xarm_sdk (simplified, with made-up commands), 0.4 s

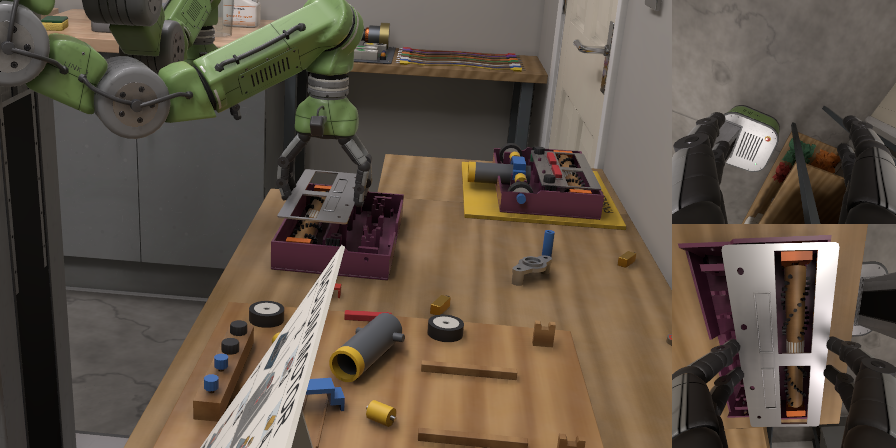R 416 -4 83, 0 1 -100, -100 4 0, 94, tips 18 -56 147, 18 54 147, -18 54 147, -18 -56 147. L 91 523 60, 0 1 -100, 92 39 0, 126, tips 18 74 147, 18 -74 147, -18 -74 147, -18 74 147. Base. Camera 558 -1328 524, -9 93 -35, 99 11 4
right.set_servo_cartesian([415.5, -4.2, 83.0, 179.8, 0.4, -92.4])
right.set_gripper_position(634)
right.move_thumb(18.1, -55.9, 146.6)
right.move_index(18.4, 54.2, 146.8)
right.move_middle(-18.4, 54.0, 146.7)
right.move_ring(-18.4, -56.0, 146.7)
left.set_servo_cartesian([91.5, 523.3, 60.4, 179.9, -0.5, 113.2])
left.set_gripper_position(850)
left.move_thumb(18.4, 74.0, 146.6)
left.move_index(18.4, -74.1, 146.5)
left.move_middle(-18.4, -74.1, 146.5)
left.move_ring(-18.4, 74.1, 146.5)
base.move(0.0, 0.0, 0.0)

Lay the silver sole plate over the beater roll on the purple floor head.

right.set_servo_cartesian([414.0, 2.4, 84.3, 179.9, 0.1, -92.3])
right.set_gripper_position(534)
right.move_thumb(18.1, -18.6, 142.3)
right.move_index(18.4, -0.5, 134.4)
right.move_middle(-18.4, -0.8, 134.8)
right.move_ring(-18.4, 1.0, 134.3)
left.set_servo_cartesian([90.0, 529.5, 56.8, 180.0, -0.1, 113.2])
base.move(-0.3, 1.1, 0.0)
